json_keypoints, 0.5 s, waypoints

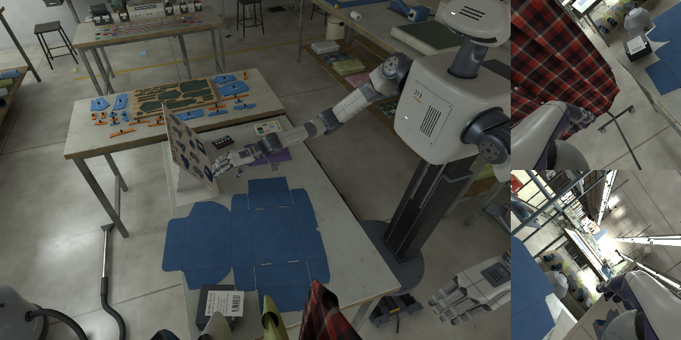R 758 -240 926, 56 -15 -81, 82 19 54, 96, tips 15 -12 123, 21 106 124, 4 106 125, -13 107 122, -28 104 102. L 395 484 1121, 0 0 -100, -100 0 0, 96, tips 15 12 123, 21 -106 124, 4 -106 125, -13 -107 122, -28 -104 102. Base. Camera 877 608 1799, -19 -68 -71, -95 31 -4
{"right": {"points": [690.4, -222.0, 1023.3, 710.4, -250.9, 894.7, 805.8, -229.0, 957.0], "thumb": [15.0, -12.1, 123.1], "index": [21.1, 105.7, 124.2], "middle": [4.0, 106.4, 125.3], "ring": [-12.5, 106.8, 121.6], "little": [-28.1, 104.4, 102.2]}, "left": {"points": [394.7, 484.1, 1241.3, 336.8, 484.0, 1121.3, 452.8, 483.9, 1121.3], "thumb": [15.0, 12.0, 123.1], "index": [21.1, -105.6, 124.2], "middle": [4.0, -106.2, 125.3], "ring": [-12.6, -106.9, 121.5], "little": [-28.2, -104.4, 102.2]}, "base": [0.0, 0.0, 0.000]}

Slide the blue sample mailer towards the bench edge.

{"right": {"points": [674.7, -257.6, 981.0, 666.4, -257.4, 848.0, 773.6, -262.9, 891.8], "thumb": [14.9, -12.0, 123.1], "index": [21.1, 105.6, 124.3], "middle": [3.9, 106.3, 125.3], "ring": [-12.6, 106.7, 121.6], "little": [-28.1, 104.3, 102.2]}, "left": {"points": [394.8, 484.2, 1241.5, 336.8, 484.1, 1121.5, 452.8, 484.0, 1121.5]}, "base": [0.0, -0.1, 0.000]}
